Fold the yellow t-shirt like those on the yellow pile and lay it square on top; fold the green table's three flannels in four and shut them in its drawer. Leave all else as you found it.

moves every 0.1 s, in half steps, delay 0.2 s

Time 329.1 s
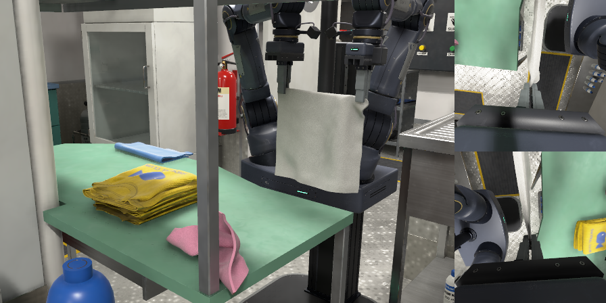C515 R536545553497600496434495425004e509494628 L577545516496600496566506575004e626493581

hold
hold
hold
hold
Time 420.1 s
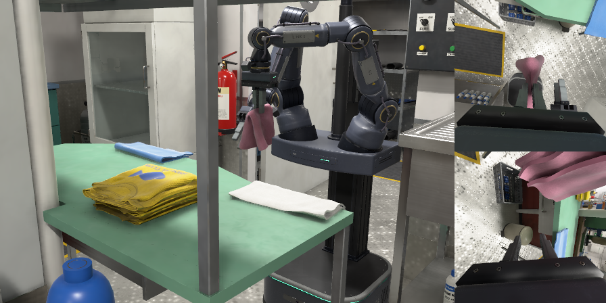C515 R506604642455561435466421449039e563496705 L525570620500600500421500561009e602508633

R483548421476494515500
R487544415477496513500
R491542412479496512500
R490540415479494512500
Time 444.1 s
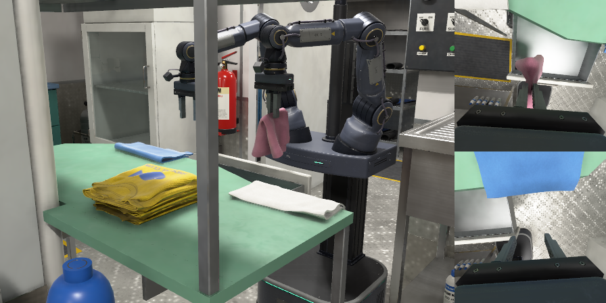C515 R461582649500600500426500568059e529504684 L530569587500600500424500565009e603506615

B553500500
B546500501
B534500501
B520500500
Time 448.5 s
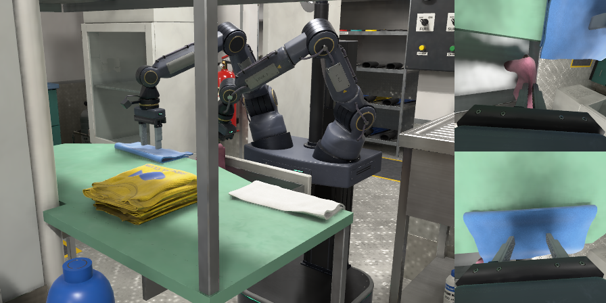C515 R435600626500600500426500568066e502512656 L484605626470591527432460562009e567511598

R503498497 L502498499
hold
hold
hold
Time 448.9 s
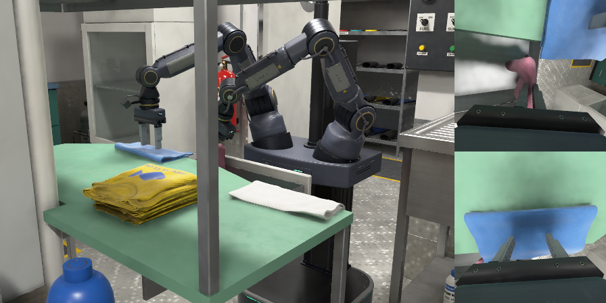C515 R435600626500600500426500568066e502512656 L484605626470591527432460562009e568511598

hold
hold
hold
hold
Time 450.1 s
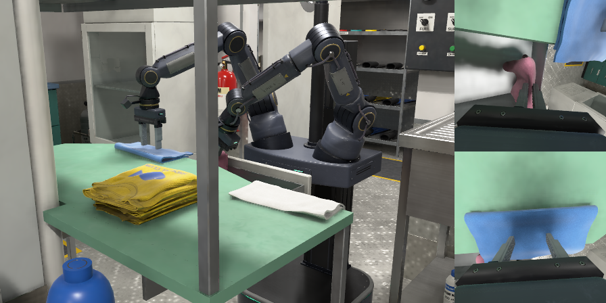C515 R435600626500600500426500568066e502512656 L487612622463587534436450558009e571515590

L520520481505500506500
L522520482505500506500
L517516486504500505500
L512510490503500503500
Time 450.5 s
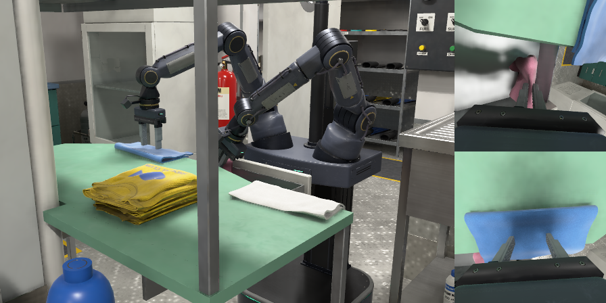C515 R435600626500600500426500568066e502512656 L491617618460584537438445556009e575519583

L506504495
hold
hold
hold
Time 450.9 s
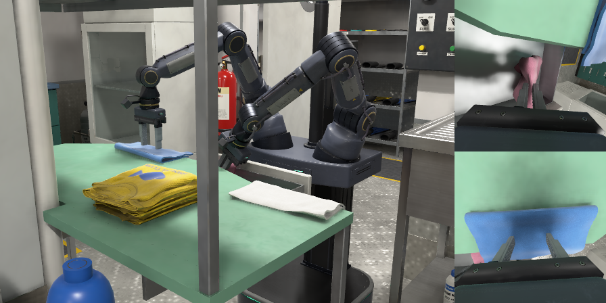C515 R435600626500600500426500568066e502512656 L493618616459583538439444556009e576520580

L506498495
L512498490
L520500484500500500500e520506484
L525500477499500498500
L531500472
L533500471499500498500
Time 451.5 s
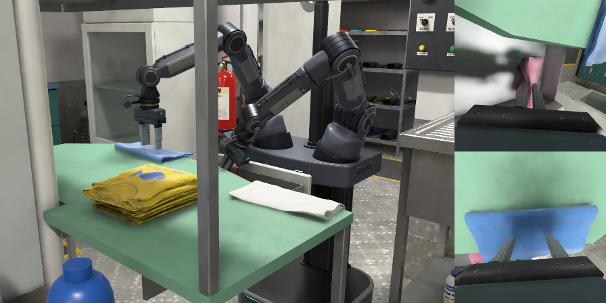C515 R435600626500600500426500568066e502512656 L496618613459583537438445556009e580520578

L533500471499500498500
L534500469497500497500
L534502469
L532502469499500498500
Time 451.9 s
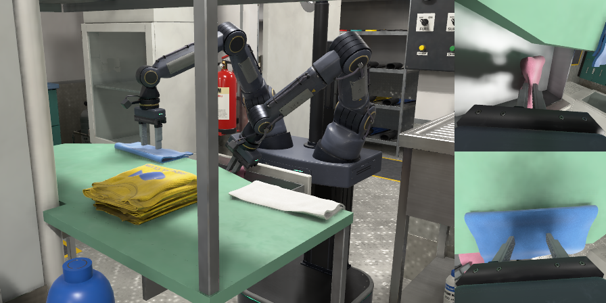C515 R435600626500600500426500568066e502512656 L502619606460584536438446557009e587520576

L532500469497500497500
L533500471
L531500472499500498500
L528500475499500498500
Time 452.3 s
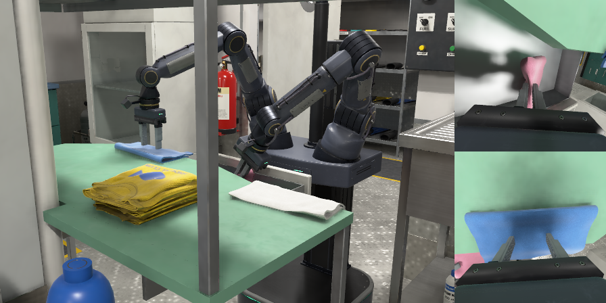C515 R435600626500600500426500568066e502512656 L508619600461585535437448557009e592519575

L522500482
L514500489499500498500
L508500494
hold
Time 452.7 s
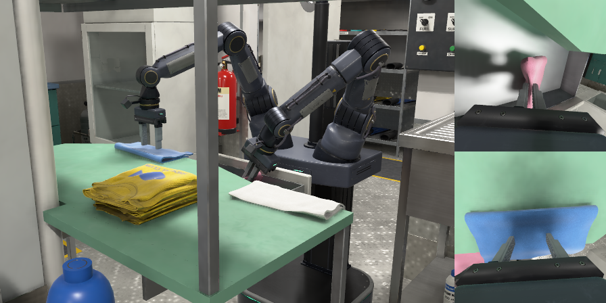C515 R435600626500600500426500568066e502512656 L514619594462586534436449558009e597519574

hold
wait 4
L500498503
hold
hold
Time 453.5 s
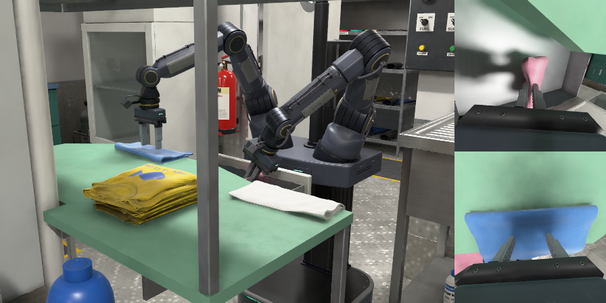C515 R435600626500600500426500568066e502512656 L515620593463586534436450558009e597519574

hold
L506500495499500498500
L512502490497500497500
L519502485496500495500
L523502481495500494500
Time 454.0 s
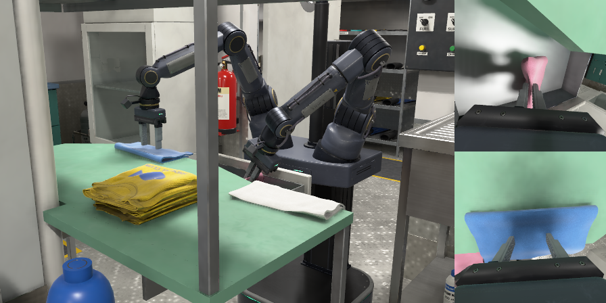C515 R435600626500600500426500568066e502512656 L515620593463587534436450558009e597519575

L527504476492500493500
L530504473491500492500
L530506473492500491500
L527508476492502491500
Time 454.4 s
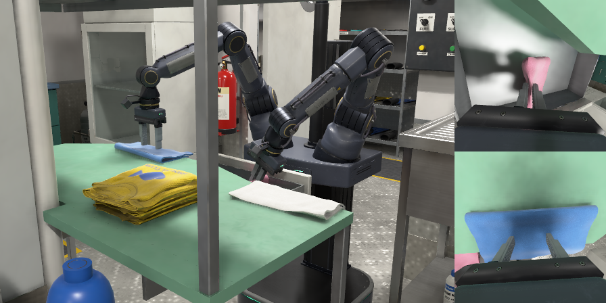C515 R435600626500600500426500568066e502512656 L521621588467590530434456560009e600517576

L524512478491502492500
L523514481490500490500
L522518482491500489500
L519518482491500489500
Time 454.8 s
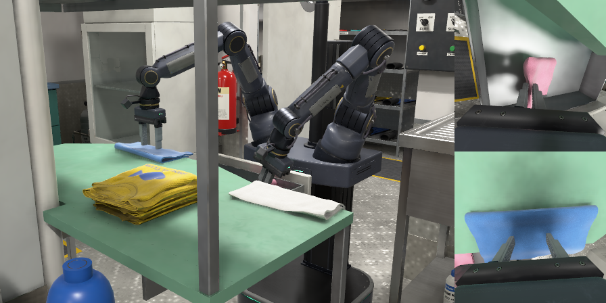C515 R435600626500600500426500568066e502512656 L526623582473593524432464563008e599515577

L520520484491500489500
L519520485491500492500e492506496
L514516489493500495500e495508494
L512512493e495504497
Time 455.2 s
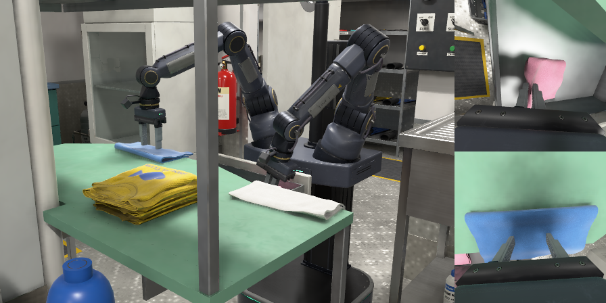C515 R435600626500600500426500568066e502512656 L530627579480596519429472565008e597515578

L506504498499500498500e494502499
L501500502499500498500
hold
hold
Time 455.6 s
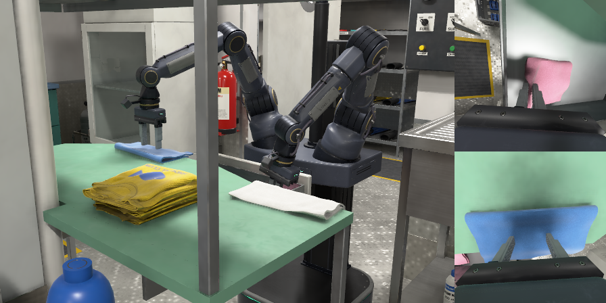C515 R435600626500600500426500568066e502512656 L532630577482597517429475565008e596516577

L501498502500500500507
L501498502500500500510
L498496501500500500508
L497496503500500500518
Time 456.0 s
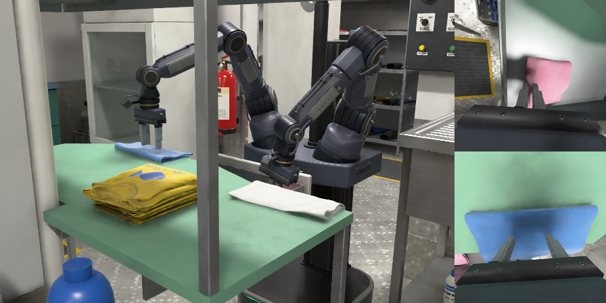C515 R435600626500600500426500568066e502512656 L532630577482597517428476566008e596516577

L498496504
L500496503500500500514
L500496503
L500496503
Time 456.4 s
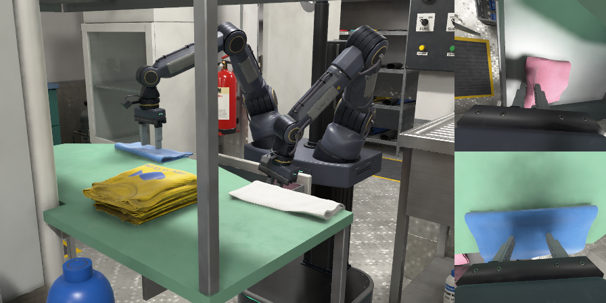C515 R435600626500600500426500568066e502512656 L532629577482597517428476566029e596516578

hold
hold
hold
L504486499497500500500
L506470495496500498505
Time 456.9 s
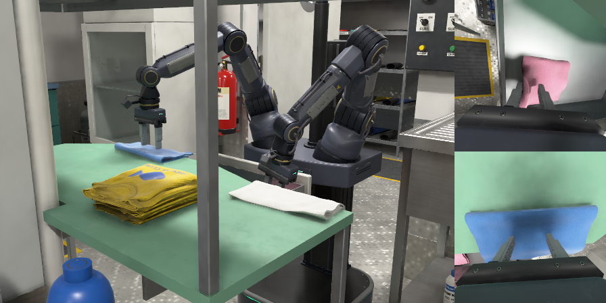C515 R435600626500600500426500568066e502512656 L531629577482597517428476566032e596516578

L511454491496498495500
L514442489496498495511
L516430485495500494500
L518424481495500494517
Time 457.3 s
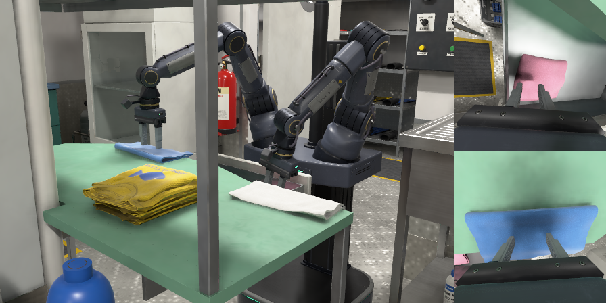C515 R435600626500600500426500568066e502512656 L533621576484598514427479565032e600510583

L518424478495500494500
L517428473493500495505
L520438461491498495500
L522448448487496497506
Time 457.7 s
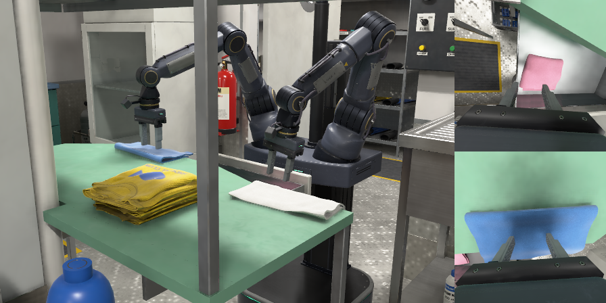C515 R435600626500600500426500568066e502512656 L537605571488599510427485566054e606504590

L524458437485496497500
L526462430483494498504
L524464434483494498500
L522468441486496499500
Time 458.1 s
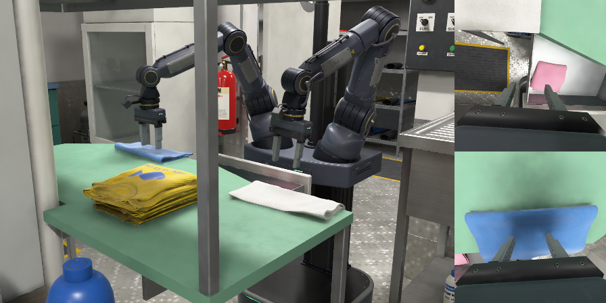C515 R435600626500600500426500568066e502512656 L541596561490600501425492566060e609502593

L516476456489496499500
L513482469492496499500
L506490485
hold
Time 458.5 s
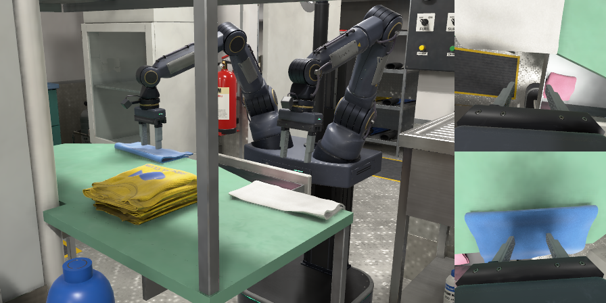C515 R435600626500600500426500568066e502512656 L545589547491599491422499563064e611502594

hold
hold
L498500491
L492500478502500499500
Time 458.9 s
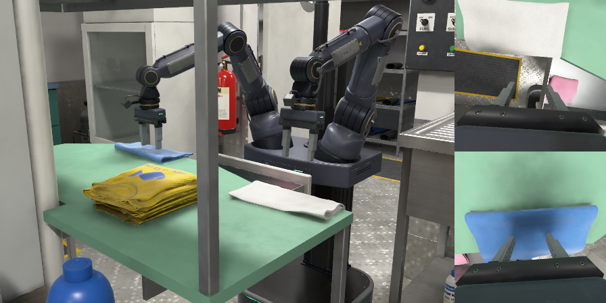C515 R435600626500600500426500568066e502512656 L546588545491599489422500562064e611502594

L487502462505500496500
L484504449505500496500
L482504443505500496500
L482504440506498495500
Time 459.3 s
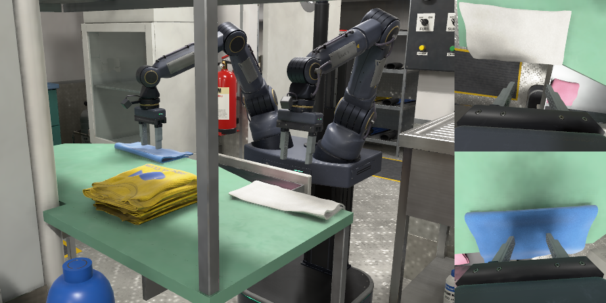C515 R435600626500600500426500568066e502512656 L543589537493599492422500563064e605506588

L480504437506498495500e457552447
L480504437506500495500
L481506438506500495500
L482512443505500496500
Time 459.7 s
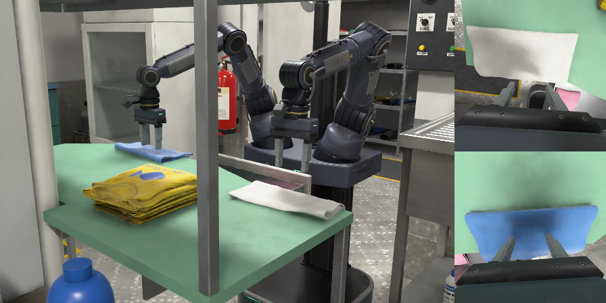C515 R435600626500600500426500568066e502512656 L538590523498600497421500562064e596516577

L486526457
L492538471499498498500
L496536483
L498528491
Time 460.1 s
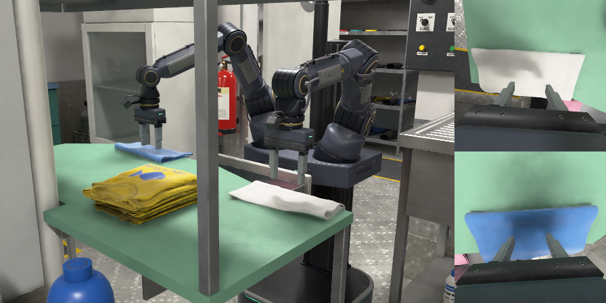C515 R435600626500600500426500568066e502512656 L535595513500600500421500561064e588527571

L499514498
hold
hold
hold
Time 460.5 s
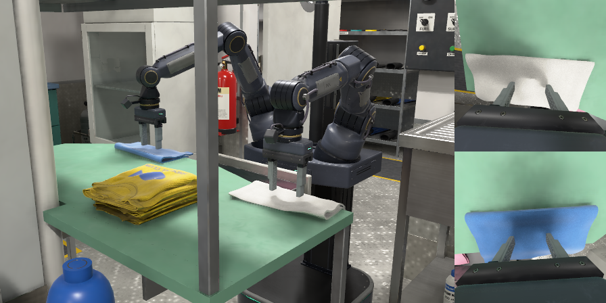C515 R435600626500600500426500568066e502512656 L534599511500600499421500561064e587529570

R498504501 L498502501
R497508500 L498508501
R496510498498498501500 L498512501502502499500
R496510498 L498510501
R498506501 L498504501
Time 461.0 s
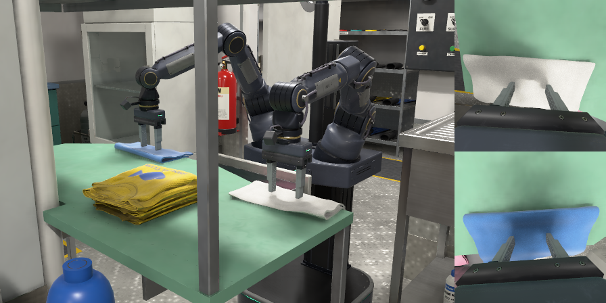C515 R435601625500600500426500567066e501513655 L534601511500600500421500562064e586530569

L500500503
hold
hold
hold
R501502502 L501502502
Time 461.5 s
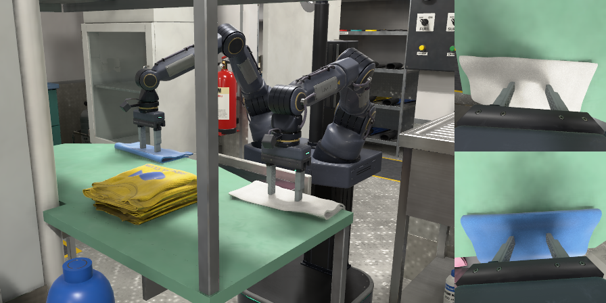C515 R434602625500600500426500567066e501514655 L534602511500600500421500562064e586531569

R501504502 L501504502
R500506503 L501506502
R500506503 L500506503
R501506502 L500506503
R501506502
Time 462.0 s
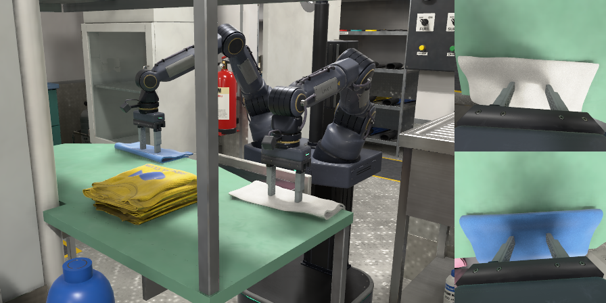C515 R434603625500600500426500567066e501514655 L534603511500600500421500562064e586531569

L501504502
R501506502500500500495 L501506502501500502496
hold
hold
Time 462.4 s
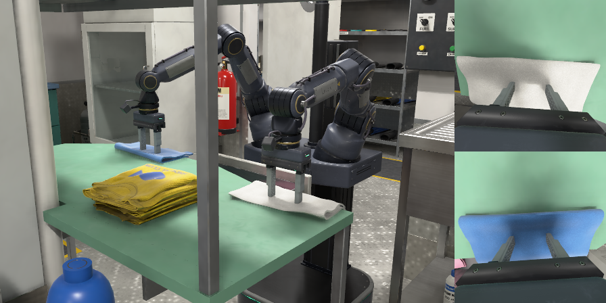C515 R434604625499600499426500567066e500514655 L534604511500600500421500562064e586531568

R501504502502500499490
R501504502502500499497 L500506503500500500496
R500506503
hold
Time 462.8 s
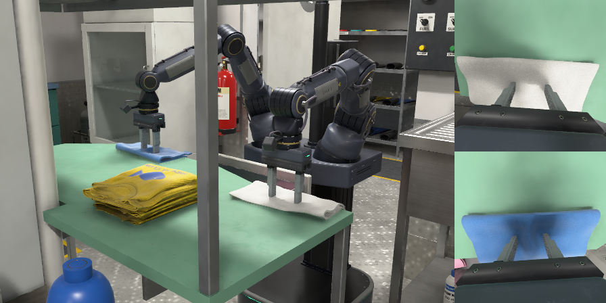C515 R434604625500600500426500567053e500514655 L534604511500600500421500562057e586531568

hold
hold
hold
R501506502500500500497 L500504503500500500496
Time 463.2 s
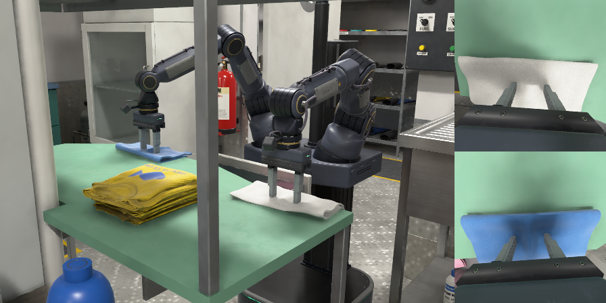C515 R434604625500600500426500567058e500514655 L534604511500600500421500562057e586531568

hold
L500506503
hold
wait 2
R501504502500500500495 L501506502502500499496
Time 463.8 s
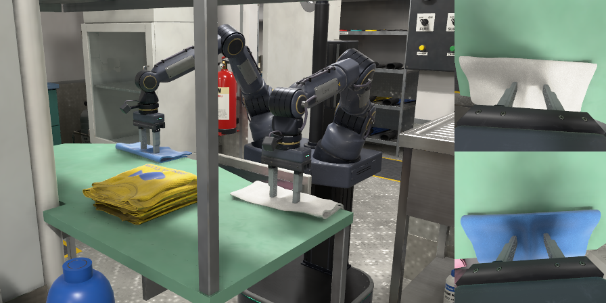C515 R434604625500600500426500567055e500514655 L534604511500600500421500562054e586531569

hold
R503506503500500500496 L500506503500500500496
hold
R503506503500500500496 L501506502500500500497
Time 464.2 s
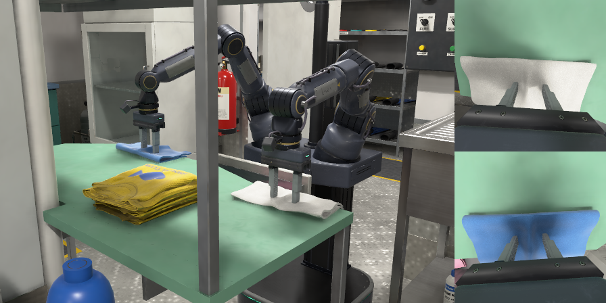C515 R434604625500600500426500567048e500514655 L534604511500600500421500562047e585532568

hold
R501506502502500499496 L501506504500500500495
hold
R501506502500500500496 L501506502500500500497
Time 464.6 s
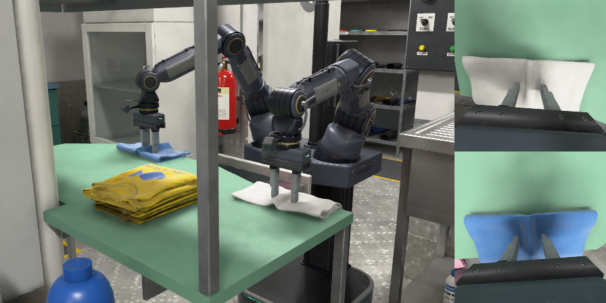C515 R434604625500600500426500567041e500514655 L534604511500600500421500562040e586531569

hold
R503506503500500500496 L501506502502500499496
hold
R503506503502500499495 L500506503500500500496
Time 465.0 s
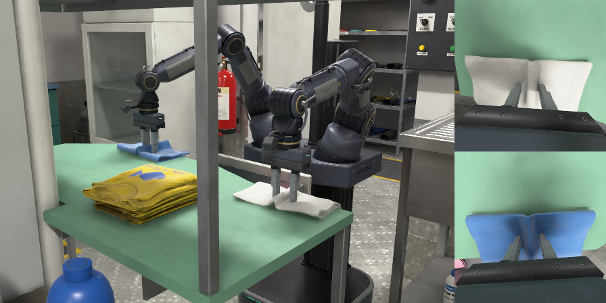C515 R434604625499600499426500567034e500514655 L534604511500600500421500561034e585531569

hold
R501506502500500500497 L501506504500500500495
hold
R501506502500500500495 L501506502500500500496
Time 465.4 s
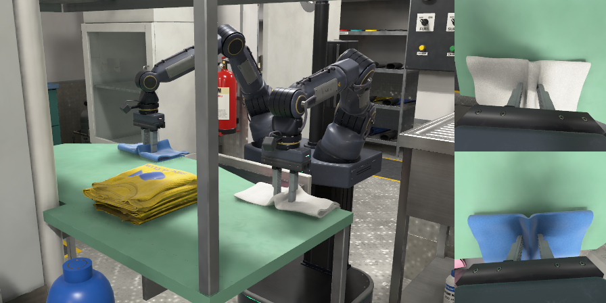C515 R434604625500600500426500567028e500514655 L534604511500600500421500561027e586531569

hold
R501506502500500500496 L500506503502500499495
hold
R503506503500500500495 L500506503500502500496
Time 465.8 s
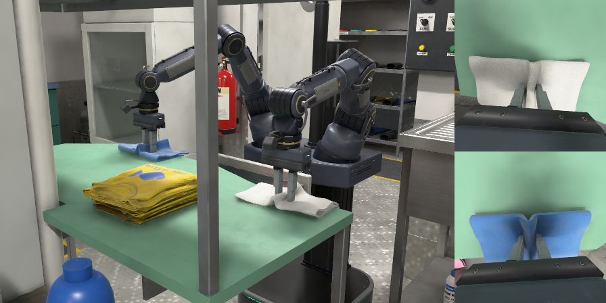C515 R434604625499600500426500567020e500514655 L534604511500600500421500561020e585531569

hold
R501506502502500499495 L500506503500500500494
hold
R501506502500500500495 L500506503501500502494
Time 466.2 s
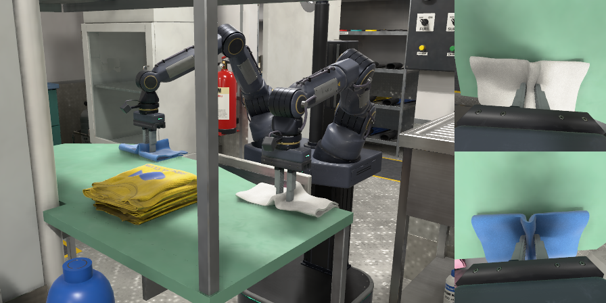C515 R434604625499600500426500567014e500514655 L534604511500600500421500562016e585531569

hold
R503504503500500500494 L501506504500500500493
R503506503500500500494 L500506503500500500493
R501506502500500500494 L500506503502500499493
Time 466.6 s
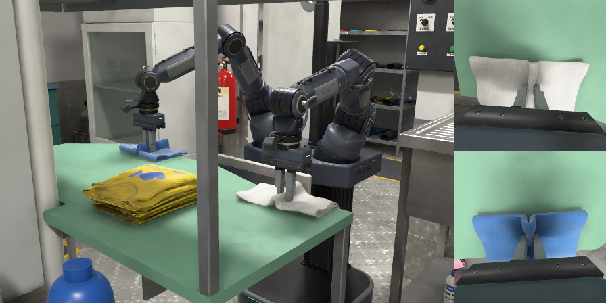C515 R434604625499600500426500567011e500514655 L534604511500600500421500562013e586531568

R501504502502500499494 L501506504502500499493
R501506502502500499494 L500506503500500500494
hold
hold
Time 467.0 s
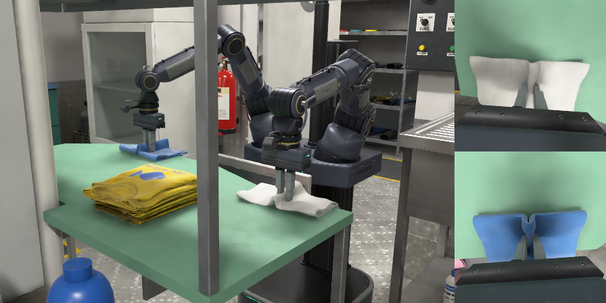C515 R434604625500600500426500567011e500514655 L534604511500600500421500561013e585531569

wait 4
R503500503 L501498504
R503492503 L501492504
R503484503 L501482504
R501476502 L501472504
R500466503 L501464504
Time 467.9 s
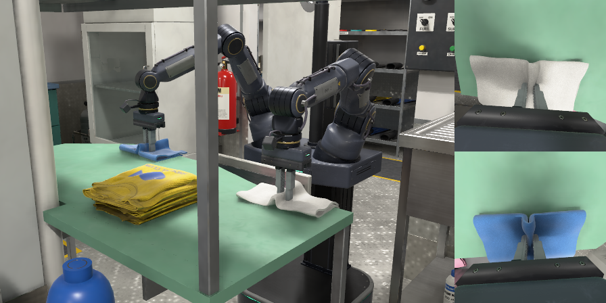C515 R434603625500600500426500567011e501514655 L534603511500600500421500561013e586530569

R500462503 L503460503
R501460502500502500500 L503458503
R501462502 L503458503
R501460502 L502458506
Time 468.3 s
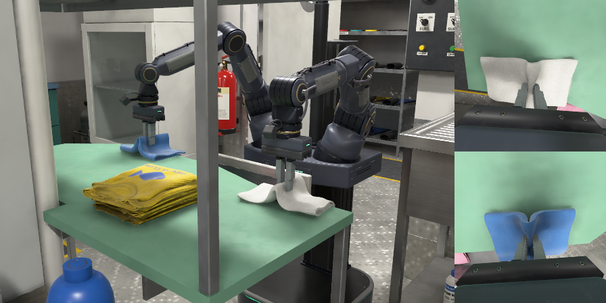C515 R434596625500600500426500567011e501512657 L534596512500600500421500562013e586529570

R501460502 L502456506
R504462505 L505458506
R504460505 L509460511
R506462508 L511464517498502501500
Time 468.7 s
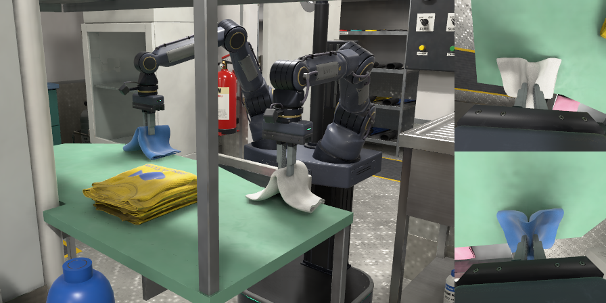C515 R434587625500600500426500567011e503509660 L534586512500600500421500561013e586526572

R509464511e509492505 L514466520497504503500
R509464514 L515466521497504503500
R509464511 L516466520497502503500
R509470511 L512472518497502503500
